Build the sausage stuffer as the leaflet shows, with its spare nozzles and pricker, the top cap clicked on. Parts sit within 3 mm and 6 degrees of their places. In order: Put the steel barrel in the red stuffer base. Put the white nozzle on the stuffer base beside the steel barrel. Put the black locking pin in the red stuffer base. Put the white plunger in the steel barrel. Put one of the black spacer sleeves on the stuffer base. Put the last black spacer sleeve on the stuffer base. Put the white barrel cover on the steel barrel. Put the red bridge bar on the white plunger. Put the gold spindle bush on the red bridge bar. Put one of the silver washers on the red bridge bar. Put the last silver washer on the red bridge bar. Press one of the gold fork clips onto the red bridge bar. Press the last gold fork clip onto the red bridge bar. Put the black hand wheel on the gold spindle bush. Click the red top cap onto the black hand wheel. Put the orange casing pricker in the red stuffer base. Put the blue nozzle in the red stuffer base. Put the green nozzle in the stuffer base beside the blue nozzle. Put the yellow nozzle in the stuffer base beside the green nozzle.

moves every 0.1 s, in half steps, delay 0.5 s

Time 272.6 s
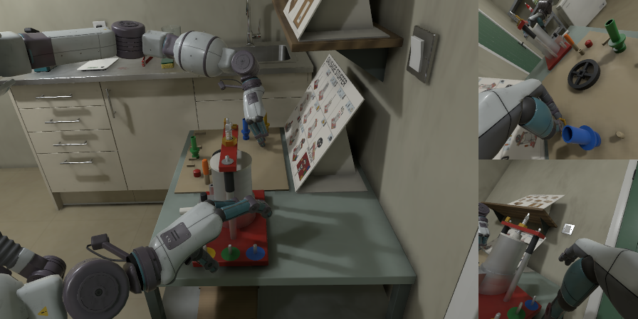C530 R490611370555567549564428526119t521486652i530630654m506630654e347579279 L508634512526597501495500600000t521451653i524427654m509444578e395560575

Lt499514501i498488501
Li499493500m500500504
Li500498500m500500503
Lt500502500i500501500m500500503
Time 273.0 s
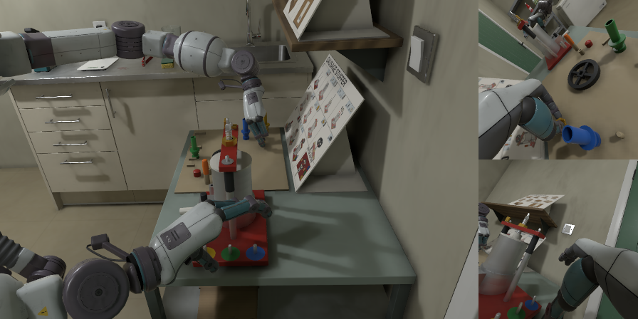C530 R490611370555567549564428526119t521486652i530630654m506630654e347579279 L508634512526597501495500600002t522457653i524423654m509445580e395560575

hold
Lm500500503
hold
hold
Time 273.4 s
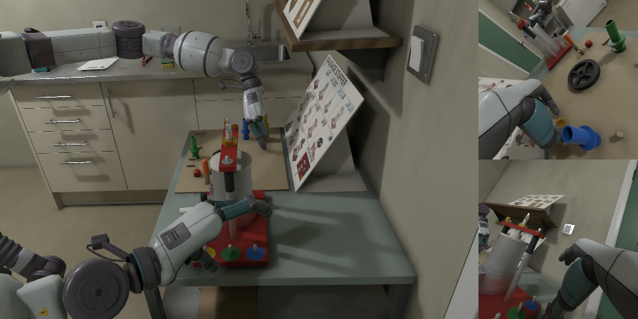C530 R490611370555567549564428526119t521486652i530630654m506630654e347579279 L508634512526597501495500600024t521472653i522410655m509446588e395560575

L500496500
L500482500
L500466500
L499458498
L498462499e495478506
L498478501
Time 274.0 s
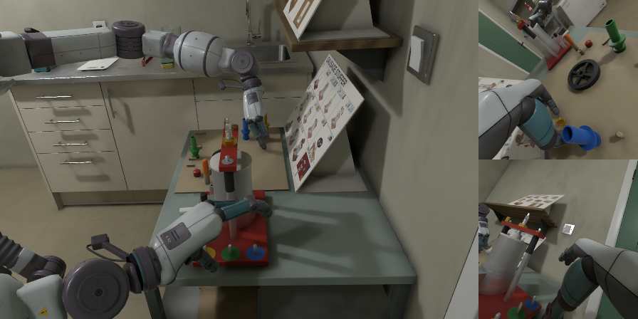C530 R490611370555567549564428526119t521486652i530630654m506630654e347579279 L508634512526597501495500600024t521473653i522410655m509446592e395560575

L501492502
hold
hold
hold
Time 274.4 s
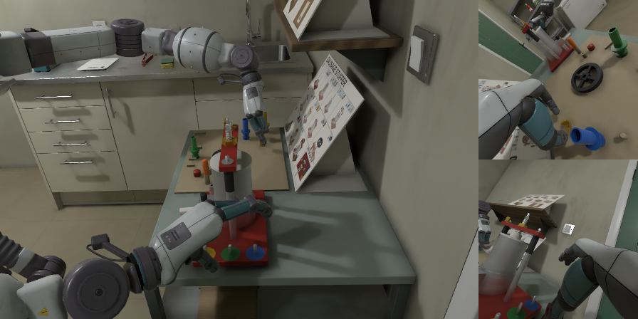C530 R490611370555567549564428526119t521486652i530630654m506630654e347579279 L508627511526596501495500600024t521473653i522410655m509446592e394557575

hold
L500488500501490502500t500501500i500499500
L499476498499480502500
L497462497497470505500
